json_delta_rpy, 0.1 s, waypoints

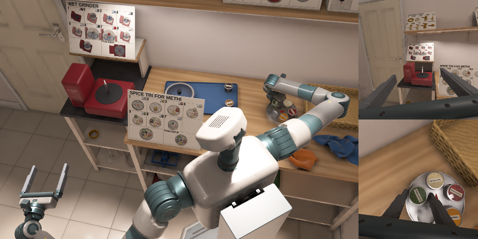R 485 -643 44, 6 -35 -94, -99 -16 0, 60. L 451 579 404, 87 -48 -7, -47 -87 12, 128. Base. Camera -349 321 1526, 55 -22 -81, -45 -89 -6

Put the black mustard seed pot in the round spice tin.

{"right": {"position": {"x": 1.4, "y": 0.0, "z": 13.0}, "rotation": {"roll": 0.6, "pitch": 0.1, "yaw": 0.0}}, "left": {"position": {"x": -0.2, "y": 0.4, "z": -0.1}, "rotation": {"roll": 0.0, "pitch": -0.1, "yaw": 0.0}}, "base": {"forward": 0.1, "left": 0.7, "turn_left": 0.1}}
